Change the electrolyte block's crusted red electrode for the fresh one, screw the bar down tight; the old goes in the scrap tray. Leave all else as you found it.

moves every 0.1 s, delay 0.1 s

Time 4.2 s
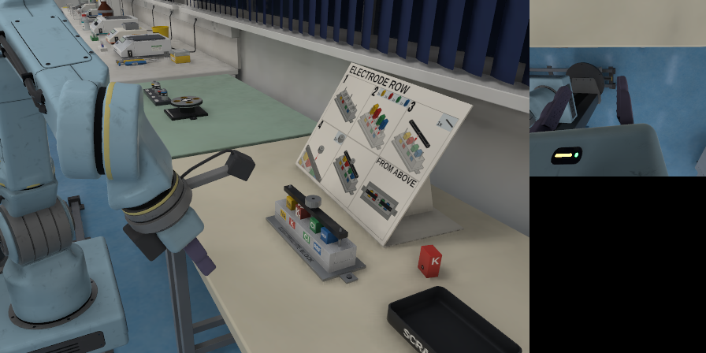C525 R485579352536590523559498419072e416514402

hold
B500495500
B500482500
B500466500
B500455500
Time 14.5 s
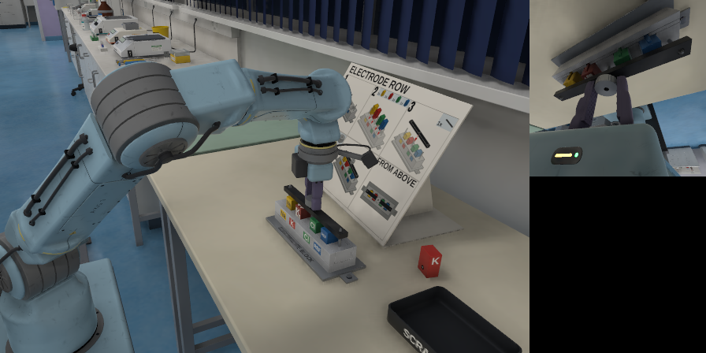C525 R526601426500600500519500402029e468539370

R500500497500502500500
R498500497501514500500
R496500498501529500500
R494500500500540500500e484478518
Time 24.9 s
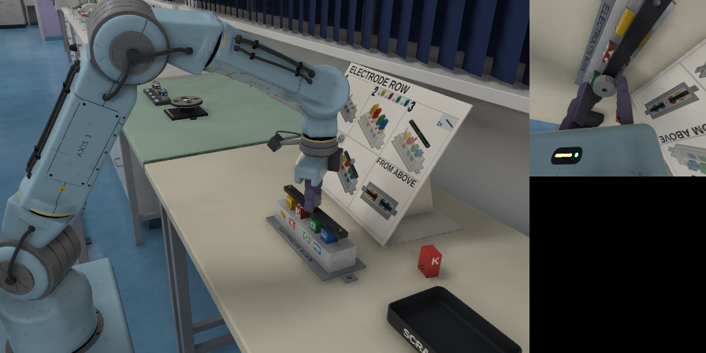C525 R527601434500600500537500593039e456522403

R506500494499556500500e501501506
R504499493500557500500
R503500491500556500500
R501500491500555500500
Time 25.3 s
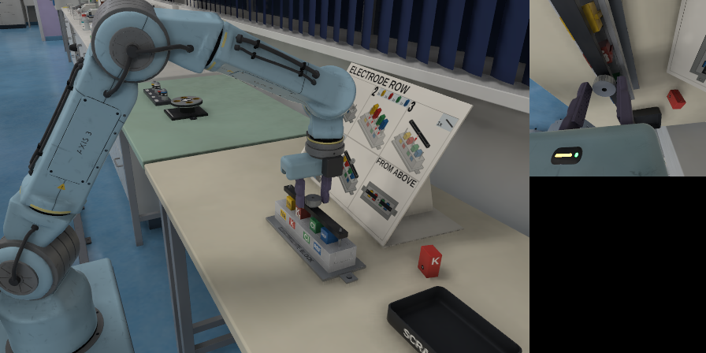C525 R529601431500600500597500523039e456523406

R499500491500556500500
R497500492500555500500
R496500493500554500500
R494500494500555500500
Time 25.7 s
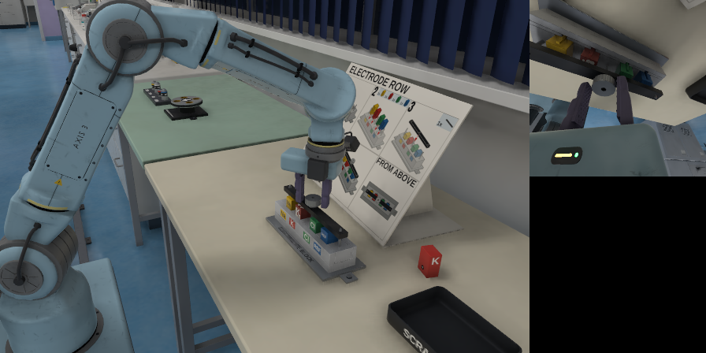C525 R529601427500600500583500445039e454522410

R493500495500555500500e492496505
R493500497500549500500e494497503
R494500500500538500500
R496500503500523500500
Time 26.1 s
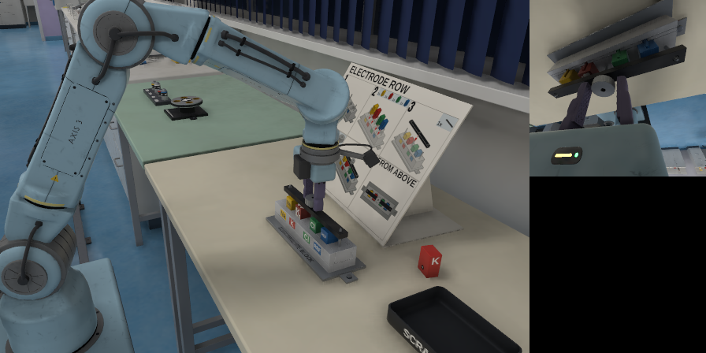C525 R526601425500600500521500402039e451520413

R498500502500510500500
R500500500500502500461
R500500500500500500500
hold
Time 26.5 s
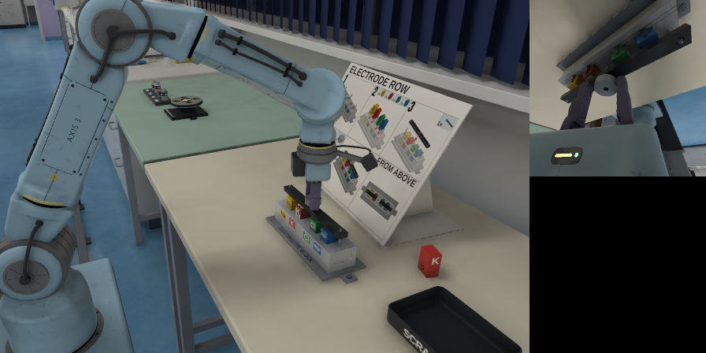C525 R525601426500600500507500400037e450520414

hold
hold
hold
R501500499500494500500
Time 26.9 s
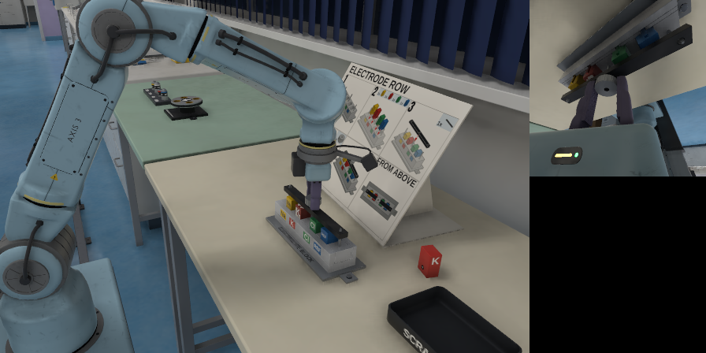C525 R525601426500600500507500400028e450520414

R502500500500481500500
R504500500500467500500
R505500502500455500500
R505500503500448500500
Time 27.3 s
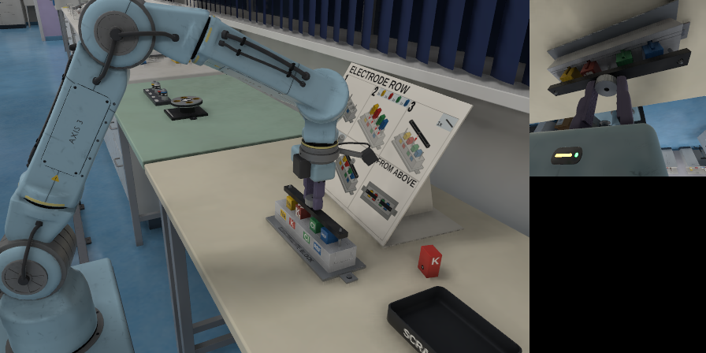C525 R527601427500600500541500409028e451520413

R504500504500447500500
R503500505500446500500
R502500506500446500500e506502489
R501500506501444500500
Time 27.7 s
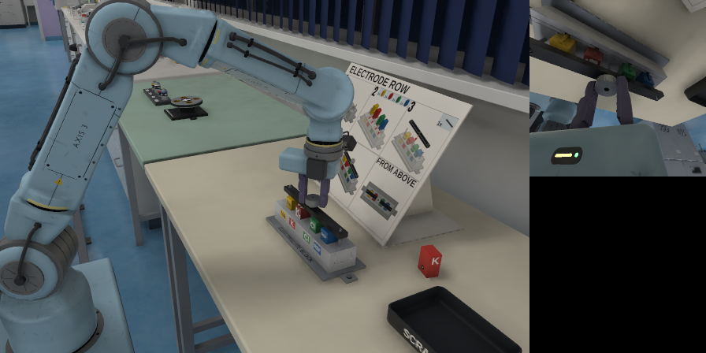C525 R528601429500600500594500466028e454521410

R499500506501445500500
R498500506500446500500
R496500506500446500500
R495500505500446500500
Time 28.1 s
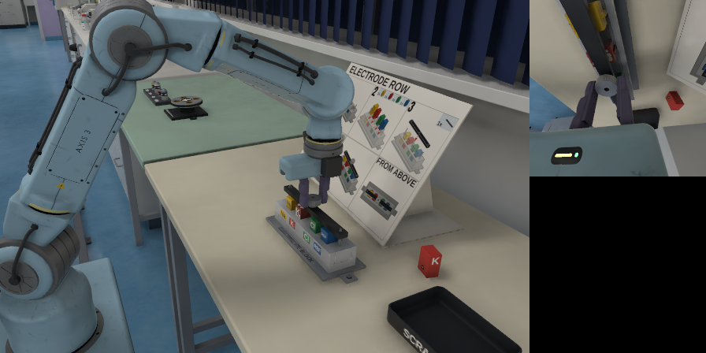C525 R528601431500600500589500546028e456522406

R494500504500446500500
R493500503500446500500e500501488
R492500501500445500500
R492500500501445501500
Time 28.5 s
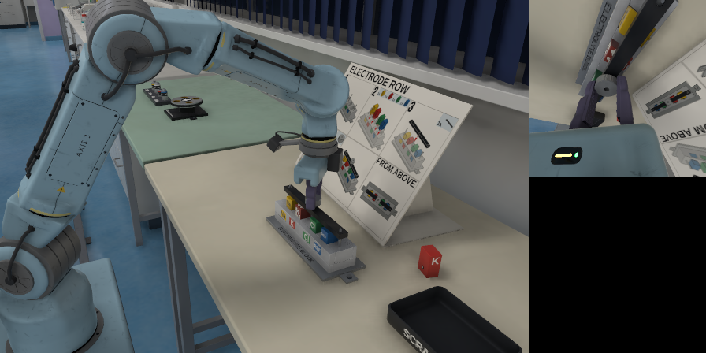C525 R527601433500600500538500593028e456522403

R492500498500446501500
R492500497500445500500
R493500496501446500500e499500485
R494500494500446500500e500501483
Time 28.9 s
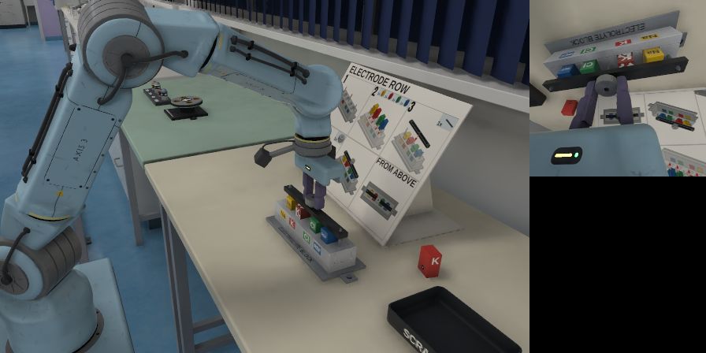C525 R524601433500600500448500586028e455522398

R495500493500446500500
R496500493500447501500
R498500492500449501500
R499500492500447500500
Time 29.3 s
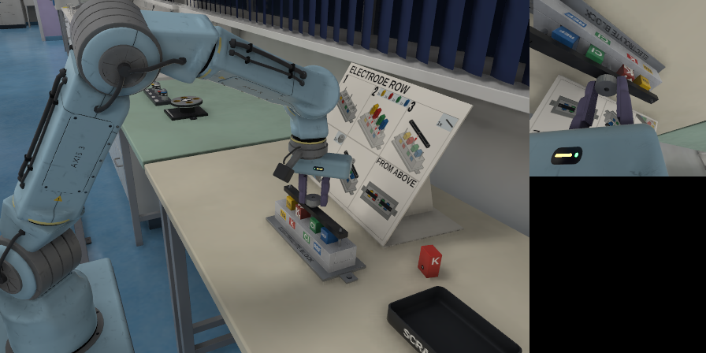C525 R522600431500600500405500532028e455523392

R500500492500449500500e505506483
R502500493500449501500
R503500493500448501500
R504500494500448501500
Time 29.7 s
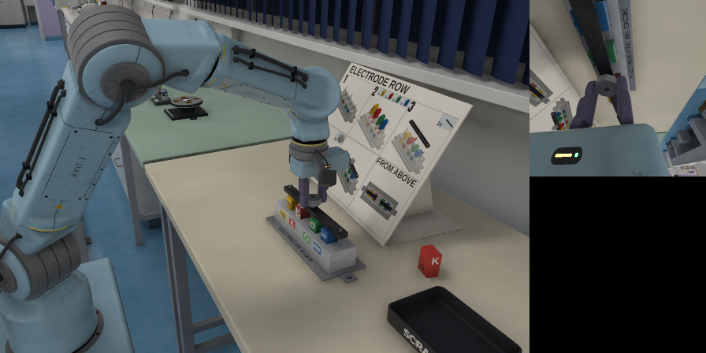C525 R522600428500600500415500447028e457525385

R505500495500448501500
R505500496500448501500e514516480
R506500497500447501500e523528468
R506500498500453500500e525531469
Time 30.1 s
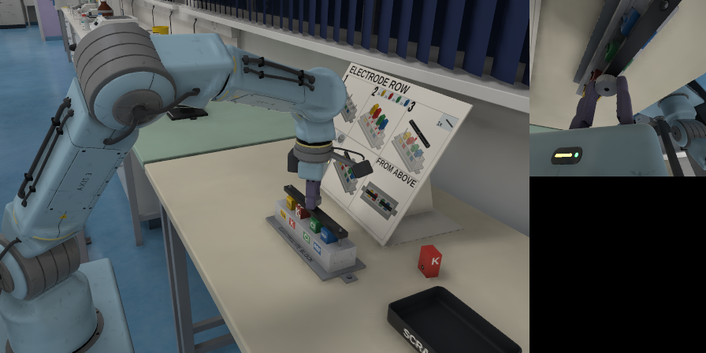C525 R524600427500600500477500403028e461530378

R504499499501465500500e516521482
R503500500501478501500e508510493
R501500500500490500500
hold
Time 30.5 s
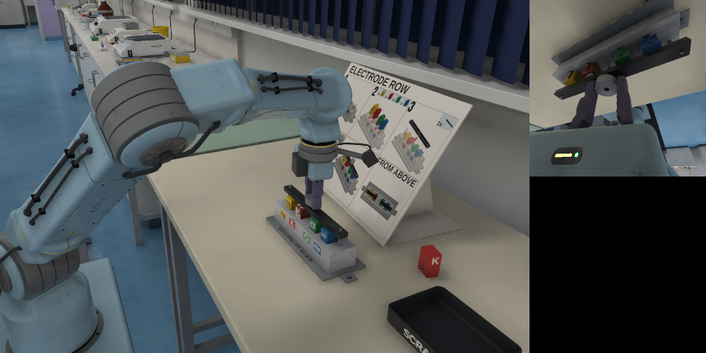C525 R526600426500600500522500402028e468539370

hold
R500500498500501500511
R500500497500503500500
R498500497500515500500
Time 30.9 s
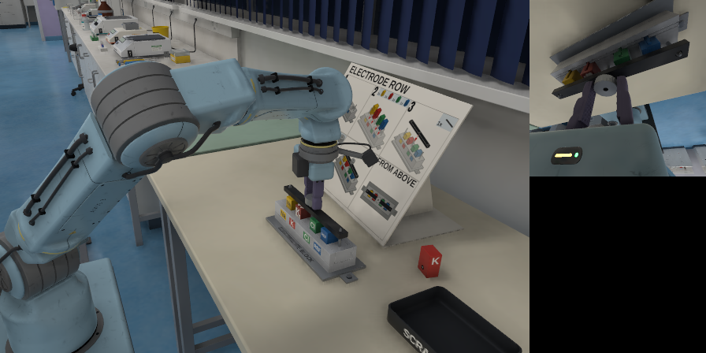C525 R526600426500600500523500403037e468539370

R496500498500529500500
R494500500500541500500e483479517
R492500501500548500500e475469531
R492499504500551500500e477474529
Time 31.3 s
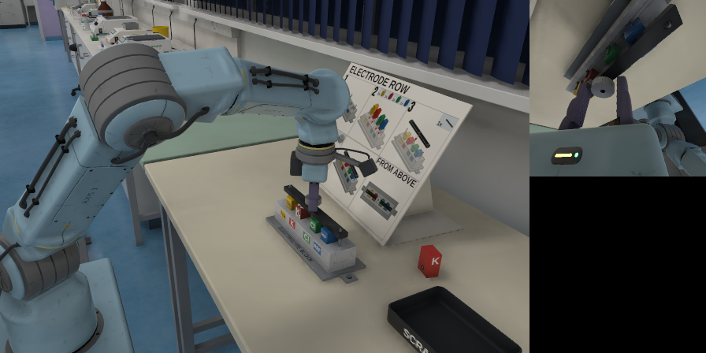C525 R524601425500600500475500403039e465534373

R493499504500551500500e485484520
R495500505500552500500e490489515
R495500507500552499500e492491515
R496500508500553500500e493492516
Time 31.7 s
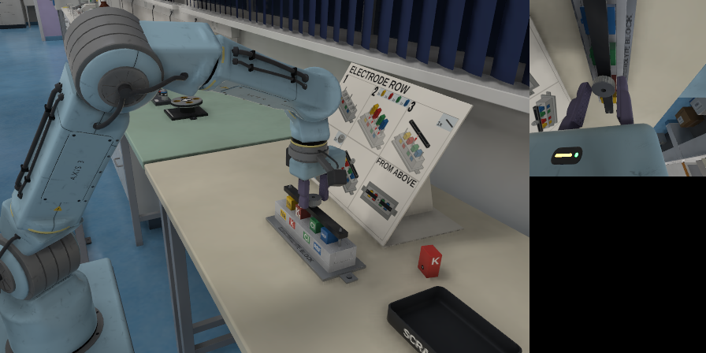C525 R521600427500600500414500448039e457526383

R498500508500552500500e495494517
R500500508499552500500e496495516
R501500508499551500500
R502500508500552500500
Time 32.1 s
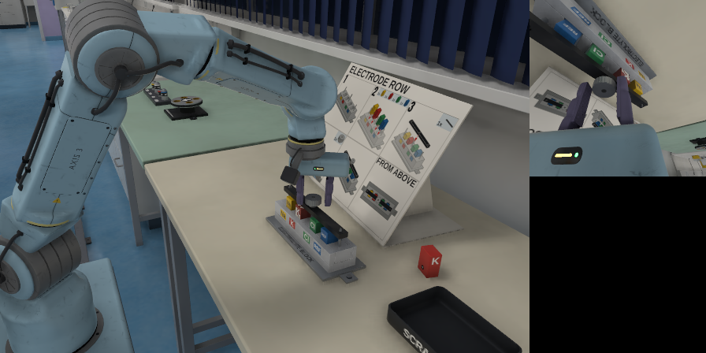C525 R521600430500600500401500514039e455523390

R504500507500552500500
R506500506499552500500
R507500505499553500500
R508500503500553500500e503501510
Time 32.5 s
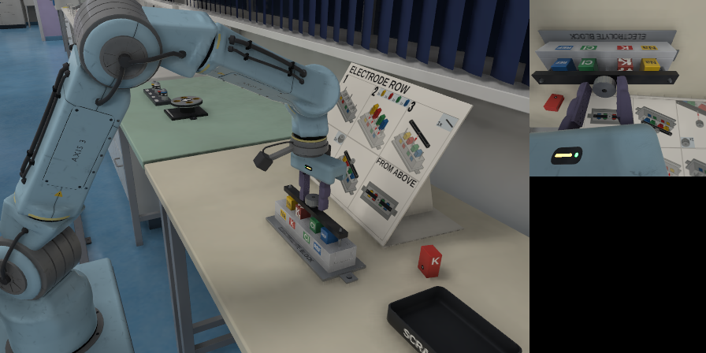C525 R522600433500600500440500580039e455522397

R508499501500554500500e504502508
R509500500500555500500
R508500499500555500500
R508500497500554500500
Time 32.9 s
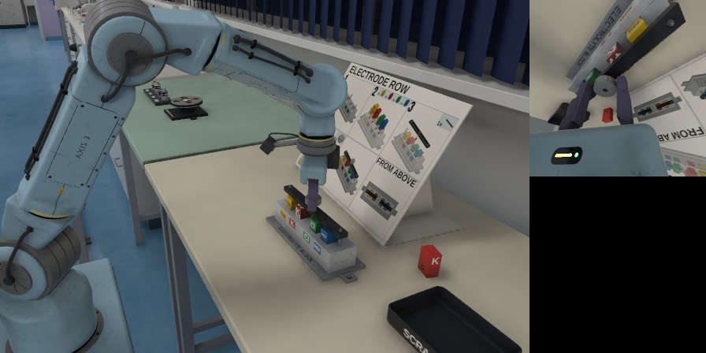C525 R526600434500600500527500596039e456522401

R507500495499554500500
R506500494499555500500
R505500493500557500500e500500506
R503500491500557500500e499499504
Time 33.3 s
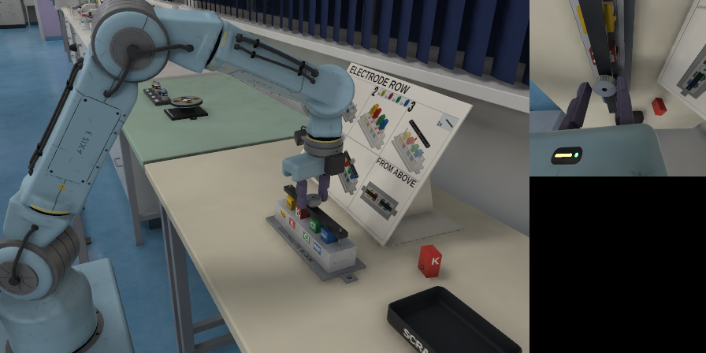C525 R529600432500600500589500546039e456523406

R501500491500557500500e497498506
R499500492500556500500e495498507
R497500492500554500500e494498507
R496500492500555500500e493497507
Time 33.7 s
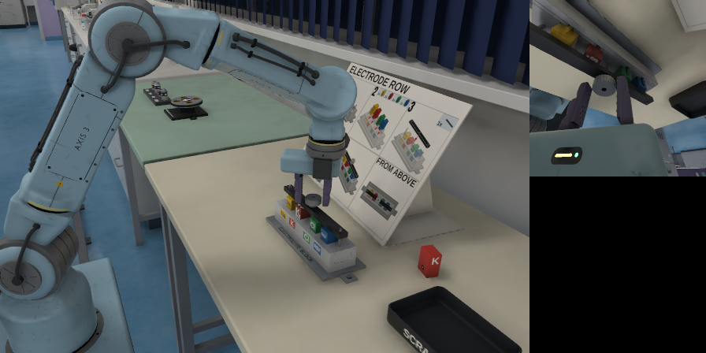C525 R529600428500600500593500464039e455522409

R495500493500555500500e493496507
R493500495500555500500e492496507
R493500497500550500500
R494500500500538500500
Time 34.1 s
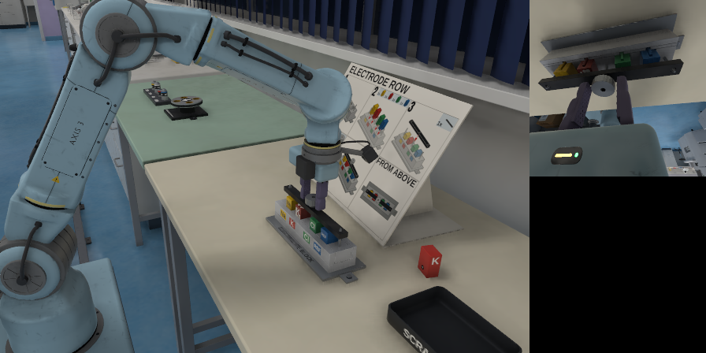C525 R527600426500600500538500408039e452520412

R496500502500526500500
R498500502500512500500
R499500501500502500461
hold
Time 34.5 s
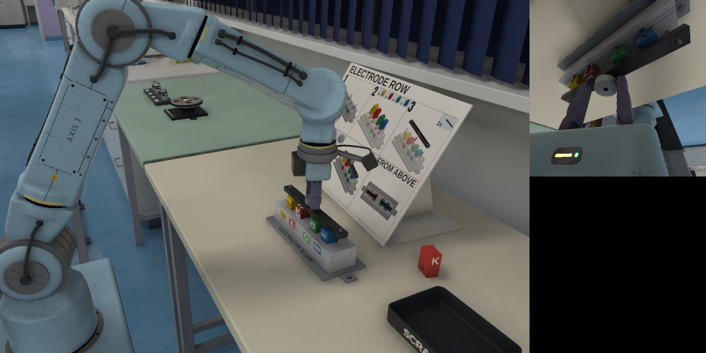C525 R525600426500600500507500400039e450520414

hold
hold
hold
hold
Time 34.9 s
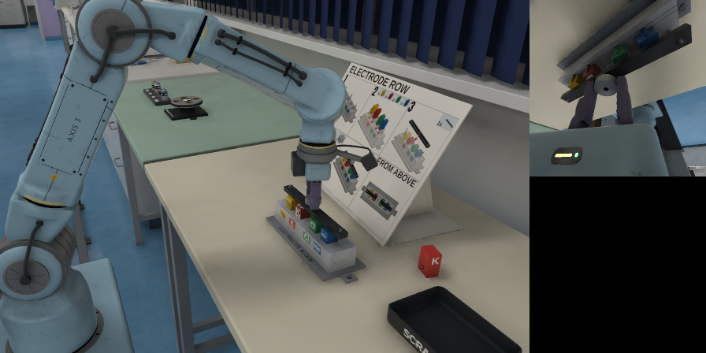C525 R525600426500600500507500400029e450520414

R501500500500496500500
R503500500500483500500
R504500501500469500500
R505500502500457500500
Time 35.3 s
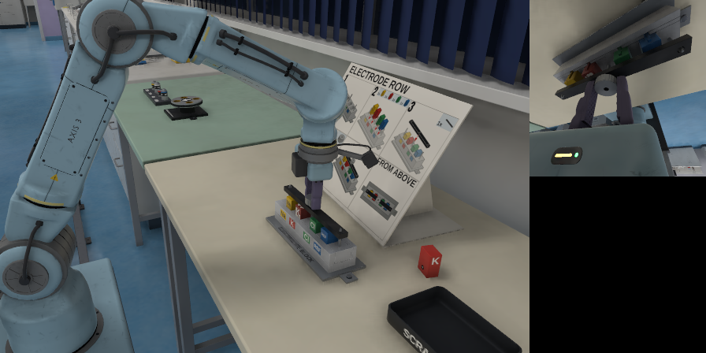C525 R526600426500600500525500403029e450520414

R506500503500449500500
R505500504500446500500e507503490
R504500505500445500500e507502489
R502500506501446500500e505502491
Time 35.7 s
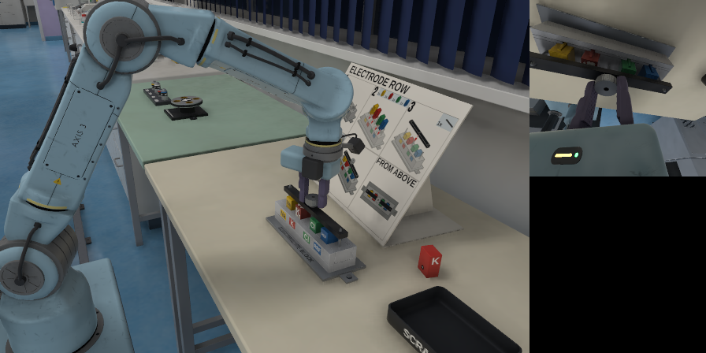C525 R528600428500600500585500447029e453521411

R501500507501446500500e504502492
R499500507500445500500
R498500507500445500500
R496500506501445500500
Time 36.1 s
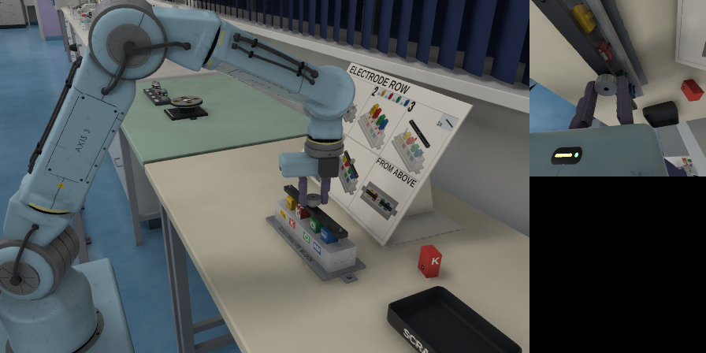C525 R529600431500600500597500525028e455522407

R495500505501446500500
R493500504500446500500
R493500503500446500500e500500488
R492500502500445500500
